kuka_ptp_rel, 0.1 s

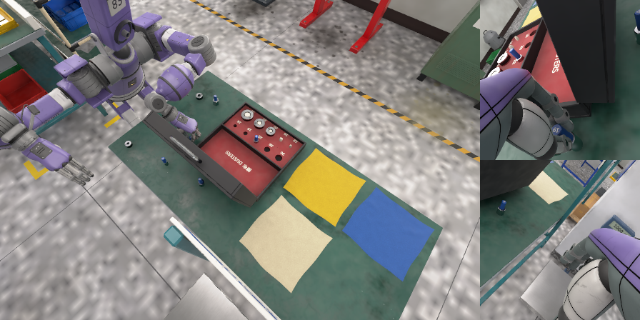R joints 141 86 -61 102 -84 96 -172, 440 -420 242, 0 0 -100, 98 18 0, 96, tips 15 -12 123, 21 106 124, 4 106 125, -13 107 122. L joints 140 8 -99 100 70 -100 119, 525 -39 49, 0 0 -100, -87 -49 0, 5, tips 14 -36 125, 25 -54 126, 7 -58 125, -10 -40 60. Torso joints 265. Base. Camera 1053 -302 919, -30 33 -89, 75 66 -1

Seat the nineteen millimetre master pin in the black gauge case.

L: GRIP(0.0)
L: SET_ring({ring_x 0.0, ring_y -0.6, ring_z -0.9})
